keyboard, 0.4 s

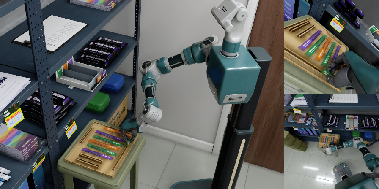R -4 1273 1288, 0 100 0, -93 0 37, 6, tips 15 35 125, 24 55 126, 6 56 125, -10 40 66, -22 39 60. Base. Camera 1536, 3 61 79, 100 -5 0

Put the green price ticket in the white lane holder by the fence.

> a1 r9 x6 thumb 1 6 -1 index 0 -4 -1 middle 0 -2 -1 ring 0 0 -1
